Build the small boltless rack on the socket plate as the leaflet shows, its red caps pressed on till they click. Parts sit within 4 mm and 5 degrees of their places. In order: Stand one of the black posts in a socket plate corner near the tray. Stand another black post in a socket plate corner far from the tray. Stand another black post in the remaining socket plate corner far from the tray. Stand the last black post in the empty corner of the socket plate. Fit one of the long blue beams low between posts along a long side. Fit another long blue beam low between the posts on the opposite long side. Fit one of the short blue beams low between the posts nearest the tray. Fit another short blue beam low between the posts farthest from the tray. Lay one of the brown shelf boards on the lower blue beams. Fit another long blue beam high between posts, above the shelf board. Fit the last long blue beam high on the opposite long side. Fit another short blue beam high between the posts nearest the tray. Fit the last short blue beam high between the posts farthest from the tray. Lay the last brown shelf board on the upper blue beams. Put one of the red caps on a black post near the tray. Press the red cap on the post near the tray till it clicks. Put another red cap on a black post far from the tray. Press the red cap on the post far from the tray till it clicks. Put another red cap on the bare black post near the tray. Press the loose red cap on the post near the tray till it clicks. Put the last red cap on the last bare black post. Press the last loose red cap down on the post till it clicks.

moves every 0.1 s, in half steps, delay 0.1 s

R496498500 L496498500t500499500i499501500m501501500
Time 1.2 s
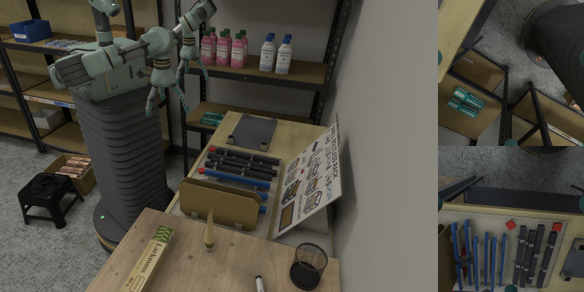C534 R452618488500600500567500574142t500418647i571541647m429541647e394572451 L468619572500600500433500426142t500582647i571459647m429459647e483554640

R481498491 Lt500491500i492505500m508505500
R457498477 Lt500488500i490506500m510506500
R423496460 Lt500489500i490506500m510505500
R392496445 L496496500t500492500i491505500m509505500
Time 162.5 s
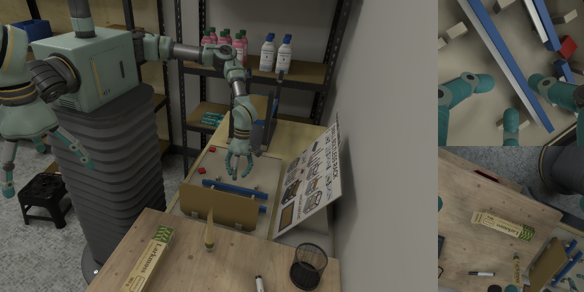C534 R414590360500600500539500592142t500418647i571541647m429541647e352563349 L521673454491595470471469409040t500528647i524486646m476486647e507584531

L497498503500500500500
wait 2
L499516498
L497534493
L495548489
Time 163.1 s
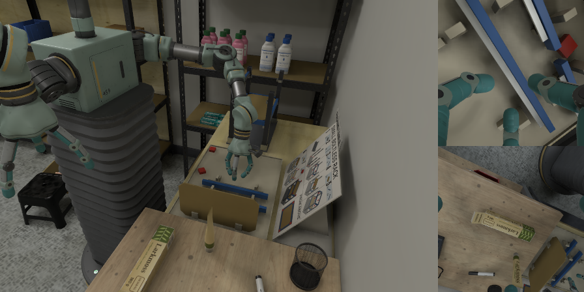C534 R414590360500600500539500592142t500418647i571541647m429541647e352563349 L521674453491595470471469409040t500528647i524486646m476486647e506586530

L496548486
L494546487
L495540489
L496524495500500500500
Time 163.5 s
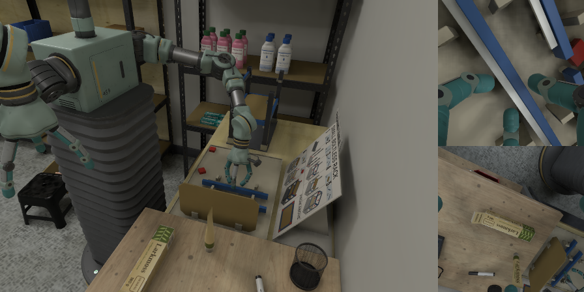C534 R414590360500600500539500592142t500418647i571541647m429541647e352563349 L521683451491595471471469409040t500528647i524486646m476486647e505592526

L497510499
hold
Lt500496500i497502500m504502500
Lt500488500i491506500m511506500
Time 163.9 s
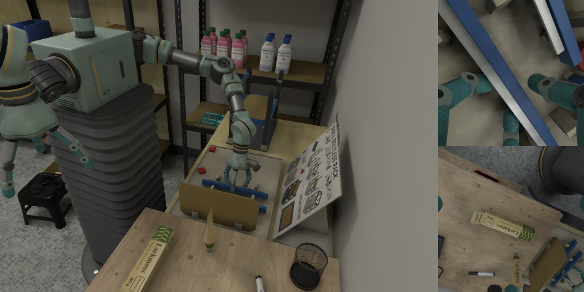C534 R414590360500600500539500592142t500418647i571541647m429541647e352563349 L520686450491595471471469409040t500528647i524486646m476486647e505594525

Li490506500
Lt500497499i496503499m505503498
Lt500492495i489506494m511507493
Lt500485491i482511488m519511487
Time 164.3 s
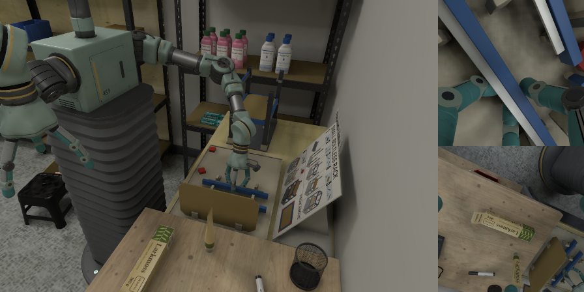C534 R414590360500600500539500592142t500418647i571541647m429541647e352563349 L520686450491595471471469409021t500520646i516491646m485491646e505594525

Lt500481490i478513485m522513485
Li484511488m516512488
Lt500482491i486511490m513511490
hold
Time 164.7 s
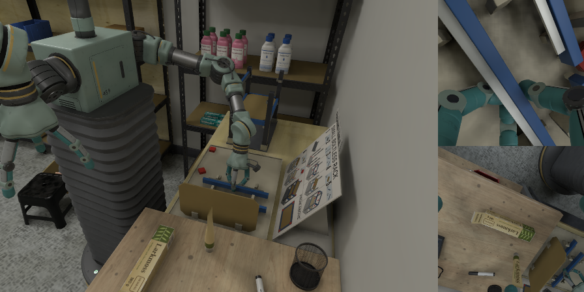C534 R414590360500600500539500592142t500418647i571541647m429541647e352563349 L520686450491595471471469409007t500516644i506493641m495493641e505594525

hold
hold
hold
L498496505
hold
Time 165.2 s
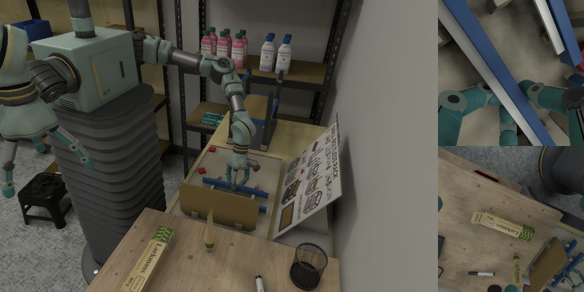C534 R414590360500600500539500592142t500418647i571541647m429541647e352563349 L520686450491595471471469409007t500516645i506493641m495493641e505594525

hold
L498496505
hold
hold
L500468511
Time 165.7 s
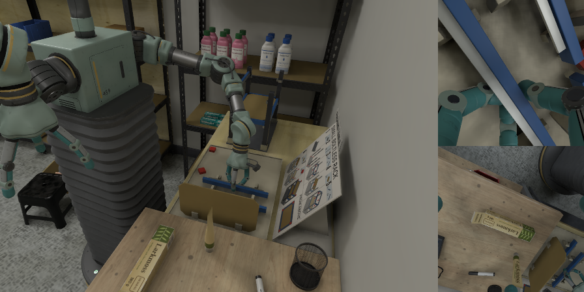C534 R414590360500600500539500592142t500418647i571541647m429541647e352563349 L520686450491595471471469409007t500516645i506493641m495493641e505594525

L504438520
L511402526500496500500e513428534
L516384530499492503500e512418536
L536372541499484503500e508416549
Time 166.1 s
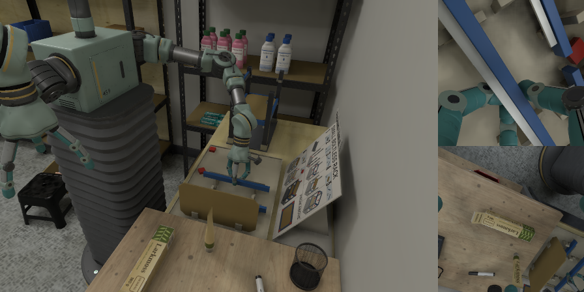C534 R414590360500600500539500592142t500418647i571541647m429541647e352563349 L522675453491595470472469409007t500516645i506493641m494493641e507583531

L554372557499478503500e504422557
L571380571499474503500
L578388582499472503500
L584396592499468503500
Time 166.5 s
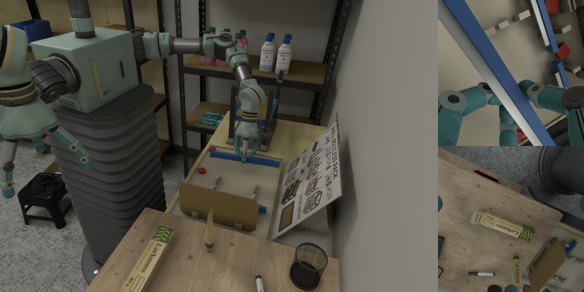C534 R413590360500600500539500592142t500418647i571541647m429541647e352563349 L530656461494595469483468407007t500516645i506493641m494493641e507572540

L587404597500466500500
L587410602500462500500
L584414605500458500500
L582418610497454499500
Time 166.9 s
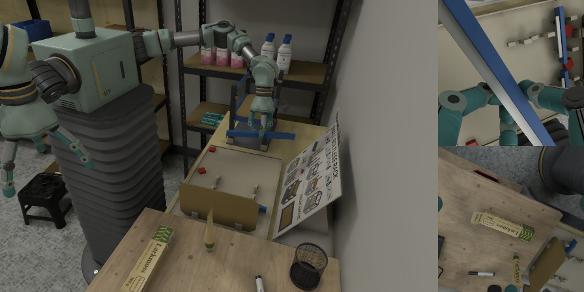C534 R414590360500600500539500592142t500418647i571541647m429541647e352563349 L548636480500595468506468406007t500516645i506493641m494493641e504562555

L579422614499450498500
L577426619498446496500
L573430621498442496500
L569434627498438496500
